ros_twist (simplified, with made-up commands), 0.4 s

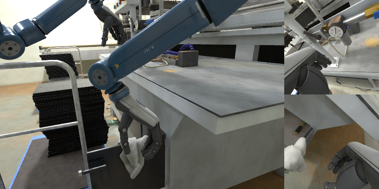R 433 -145 627, -21 7 -97, 70 -69 -20, 37, tips 21 37 177, 30 96 178, 5 96 178, -18 97 173, -40 99 155. L 793 256 970, 0 0 -100, -100 0 0, 136, tips 21 15 175, 30 -148 177, 6 -149 178, -18 -150 173, -40 -147 146. Camera 35 -461 978, 78 55 -30, 57 -82 -4

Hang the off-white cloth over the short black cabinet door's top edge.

right_twist: {linear: {x: -0.003, y: -0.003, z: 0.011}, angular: {x: 0.00, y: 0.00, z: 0.00}}
right_gripper: {position: 0.065}
right_thumb: {thumb_x: 0.000, thumb_y: -0.025, thumb_z: 0.000}
right_index: {index_x: 0.000, index_y: 0.027, index_z: 0.000}
right_middle: {middle_x: 0.000, middle_y: 0.025, middle_z: 0.000}
right_ring: {ring_x: 0.000, ring_y: 0.025, ring_z: 0.000}
right_little: {little_x: 0.001, little_y: 0.027, little_z: 0.000}
left_twist: {linear: {x: 0.000, y: 0.000, z: 0.000}, angular: {x: 0.00, y: 0.00, z: 0.00}}
left_gripper: {position: 0.136}
left_thumb: {thumb_x: 0.000, thumb_y: 0.000, thumb_z: 0.000}
left_index: {index_x: 0.000, index_y: 0.000, index_z: 0.000}
left_middle: {middle_x: 0.000, middle_y: 0.000, middle_z: 0.000}
left_ring: {ring_x: 0.000, ring_y: 0.000, ring_z: 0.000}
left_little: {little_x: 0.000, little_y: 0.000, little_z: 0.000}
